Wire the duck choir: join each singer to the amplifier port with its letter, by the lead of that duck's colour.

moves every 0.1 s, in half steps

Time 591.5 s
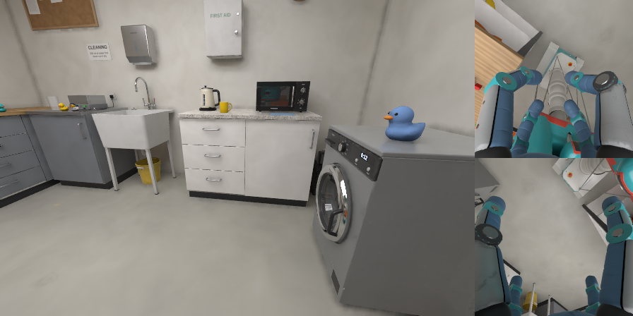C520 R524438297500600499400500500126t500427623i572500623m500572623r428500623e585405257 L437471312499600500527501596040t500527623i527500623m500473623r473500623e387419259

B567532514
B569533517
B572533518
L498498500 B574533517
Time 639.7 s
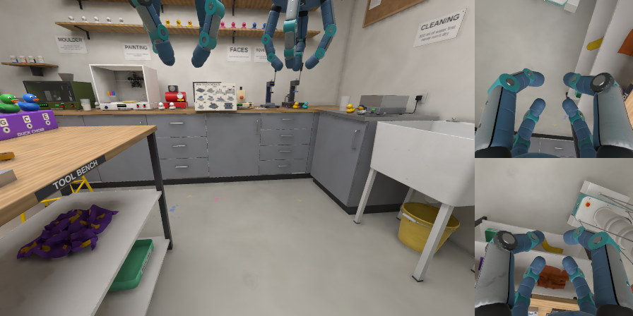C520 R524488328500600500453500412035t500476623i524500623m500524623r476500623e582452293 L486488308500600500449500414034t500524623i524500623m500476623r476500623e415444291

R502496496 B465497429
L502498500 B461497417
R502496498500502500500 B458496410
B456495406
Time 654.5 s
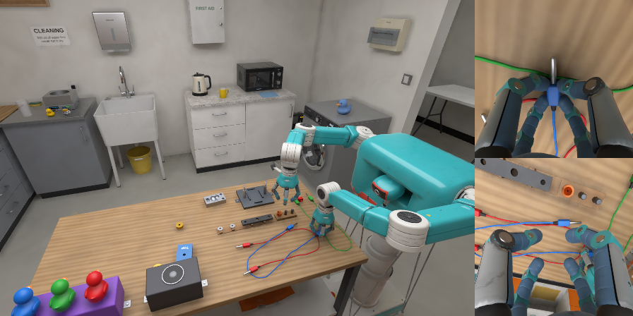C531 R551673445500600500598500482040t500473623i527500623m500527623r473500623e579631511 L589709436500600500598500478016t500514622i516500623m500484623r484500622e621641373

L502498501
L502500501
hold
hold
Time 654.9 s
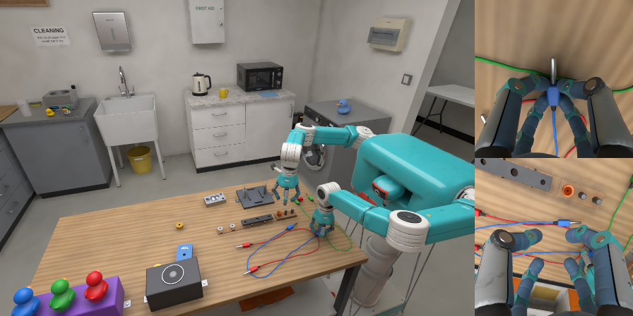C531 R551673445500600500598500482040t500473623i527500623m500527623r473500623e579631511 L589710436500600500598500478016t500514622i516500623m500484623r484500622e621642373

hold
hold
hold
hold
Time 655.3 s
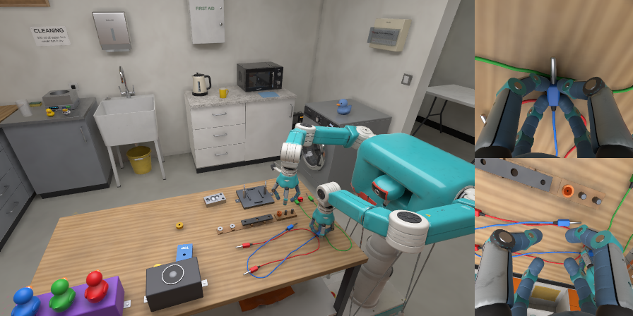C531 R551673445500600500598500482040t500473623i527500623m500527623r473500623e579631511 L589710436500600500598500478016t500514622i516500623m500484623r484500622e621642373

hold
R508510501 L497472495
R515524500 L492446485
R518530502 L484432465
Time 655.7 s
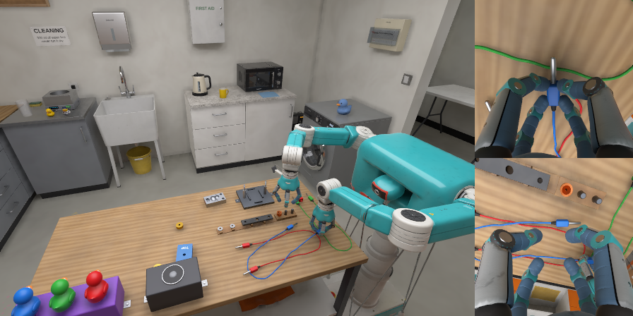C531 R553677445500600500598500482040t500473623i527500623m500527623r473500623e578633512 L588703434500600500598500478016t500514622i516500623m500484623r484500622e622639371

R518530502 L473432447
R521534500 L464440434
R521534500500502500500 L460450426
R518532502e495512509 L460456426
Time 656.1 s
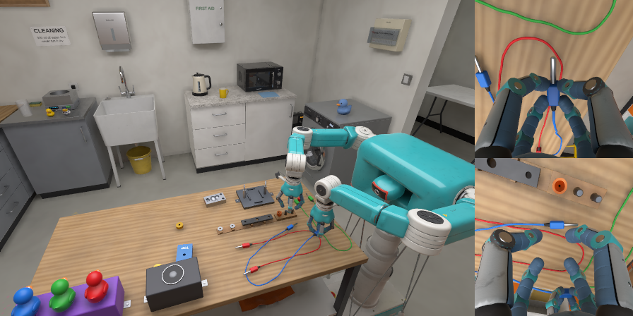C531 R557685445500600500598500481040t500473623i527500623m500527623r473500623e577637514 L579691419500600500598500478016t500514622i516500623m500484623r484500622e625633364

R516526501 L465460432
R515520500 L473468447
R512518502 L481478462
R508508501 L490488480
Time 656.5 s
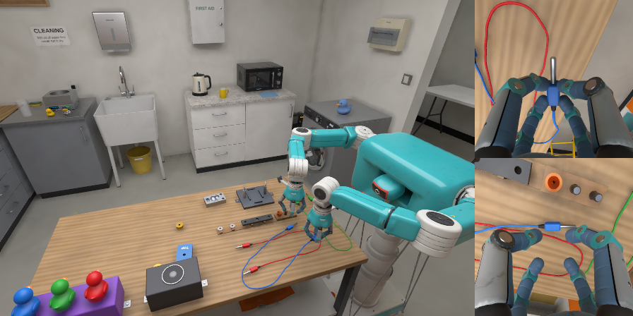C531 R559689445500600500598500481040t500473623i527500623m500527623r473500623e577639516 L573685409500600500598500478016t500514622i516500623m500484623r484500622e628630360

hold
hold
R502498501
Li459499460m501542459r539499463
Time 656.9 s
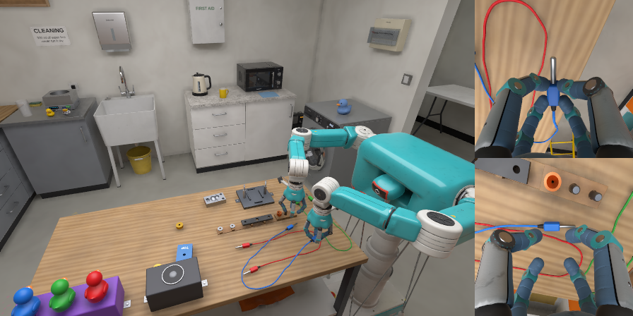C531 R559690445500600500598500481040t500473623i527500623m500527623r473500623e577639516 L573685408500600500598500478016t500514622i516500623m500484623r484500622e628630360

Lt500471478i459499460m501542459r539499463
Li459499460m501542459r539499463
L501498503i459499460m501542459r539499463
Li459499460m501542459r539499463
